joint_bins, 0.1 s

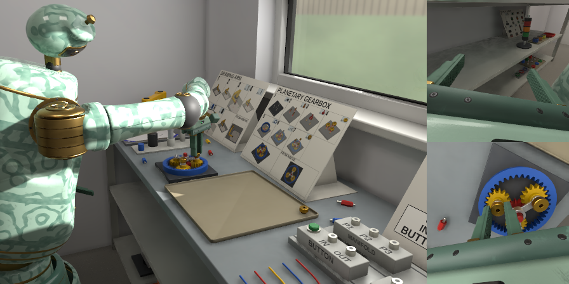R joints 107 -8 -90 55 -126 110 87, 590 73 828, 0 0 -100, -85 -52 0, 22. L joints -33 20 20 88 164 -89 59, 232 309 607, 69 -72 -7, -71 -66 -25, 110. Torso joints 163. Base. Camera 24 -1100 1276, 45 84 -30, 88 -47 1

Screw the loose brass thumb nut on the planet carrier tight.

127 128 129 128 126 129 145 1 128 128 128 128 128 128 128 255 128 128 128 128
